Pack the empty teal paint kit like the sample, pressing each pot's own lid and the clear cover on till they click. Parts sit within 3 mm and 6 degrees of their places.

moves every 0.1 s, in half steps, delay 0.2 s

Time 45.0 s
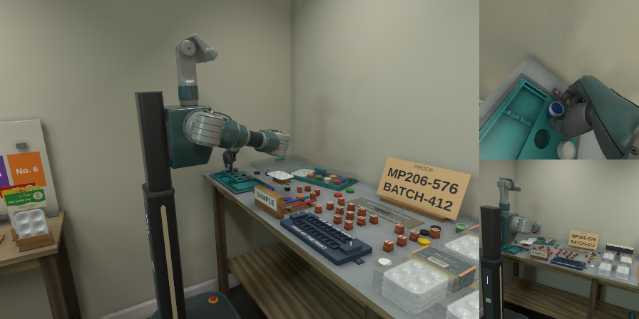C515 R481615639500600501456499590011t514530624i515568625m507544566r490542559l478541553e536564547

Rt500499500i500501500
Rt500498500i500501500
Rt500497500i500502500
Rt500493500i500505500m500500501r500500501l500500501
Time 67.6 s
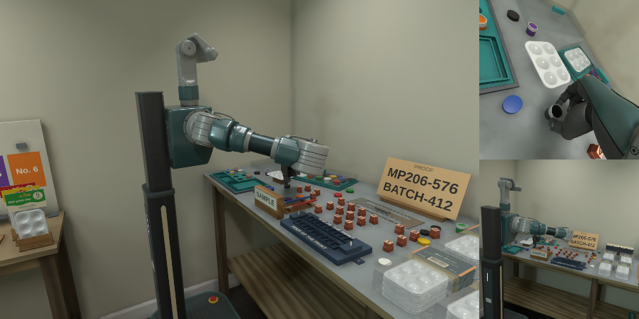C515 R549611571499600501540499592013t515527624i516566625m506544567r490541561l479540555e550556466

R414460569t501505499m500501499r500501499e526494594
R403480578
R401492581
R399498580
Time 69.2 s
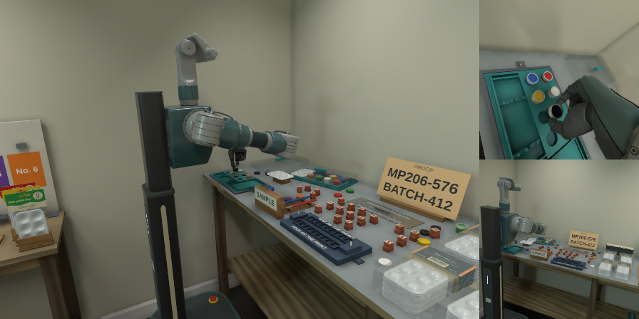C515 R491605617500600501540499592013t515528624i516567625m506545566r490542559l479541554e542564537

hold
hold
hold
R498502499
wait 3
R502518496500502500500
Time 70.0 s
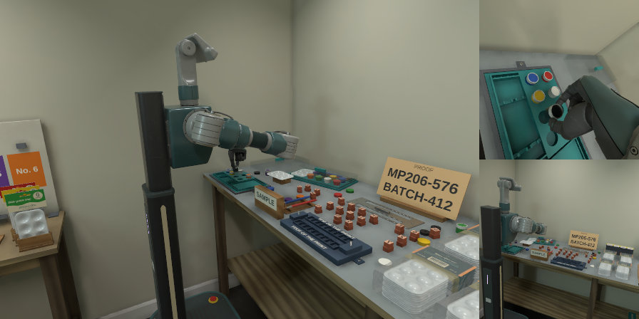C515 R491606617499600501540499592013t515528624i516567625m506545566r490542559l479541554e542564537

R503536495
R502542496
R498532499499500502500
R498524499
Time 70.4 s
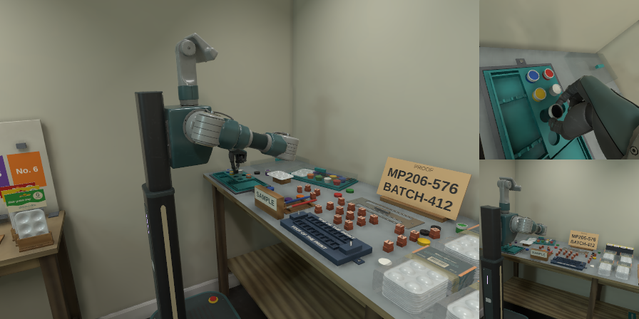C515 R491610617499600501541499591013t515528624i516567625m506545566r490542559l479541554e542567536

R498520499
R498514499
hold
R498500499
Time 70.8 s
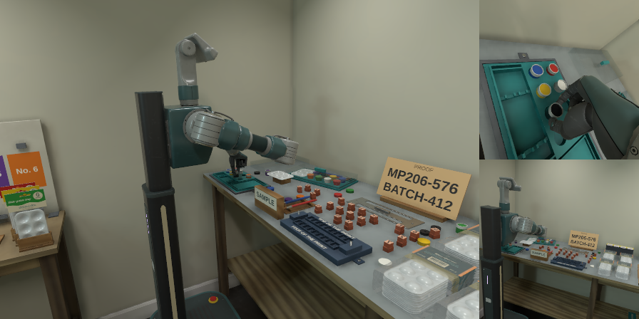C515 R491615617498600500540500591013t516528624i516567625m506545566r490542559l479541554e541570535

hold
Rt500502500i500496500
Rt500501500i500499500
Rt500499500i500501500
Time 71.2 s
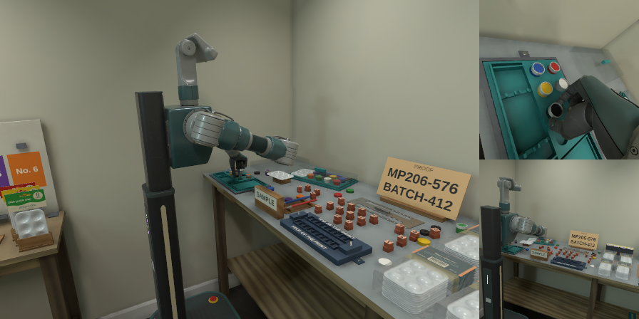C515 R491616617498600501541500591013t516528624i516567625m506545566r490542559l479541554e541570535

hold
Rt500498500i500502500
Rt500498500i500503500
Rt500495500i500504500m500500501r500500501l500500501
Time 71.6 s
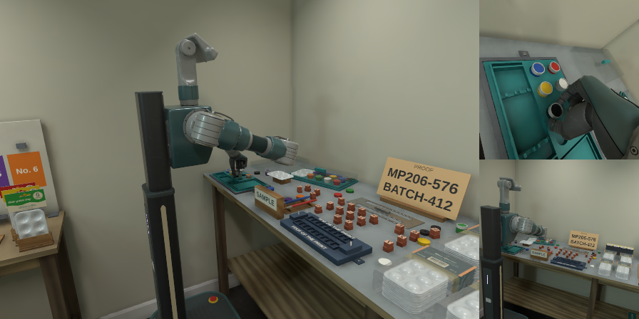C515 R491616617498600501541500591015t516527624i516568625m506544566r490542559l479541554e541570535

Rt500495500m500499504r500500502
Rm500499505r499500503l500499502
Rt500498500i500501500m500500505r499500503
R500496500m500500504r500500502l500500502
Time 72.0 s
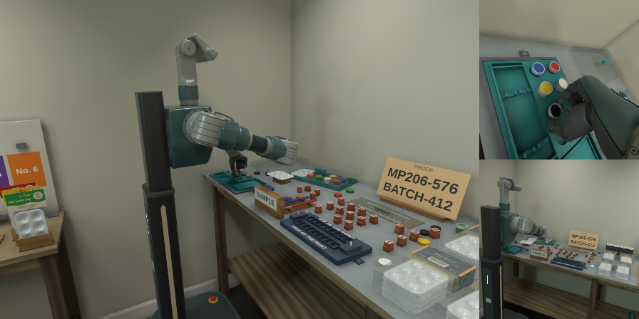C515 R491615617498600501541500591021t515522624i516572625m506544569r490542561l479541555e541570535

R500478500t500499500r500500502l500500502
R507458503501504498500r500500502e507474508
R534452512500522500500m500500501l500500502e506470512
R564460519498542499500r500499501
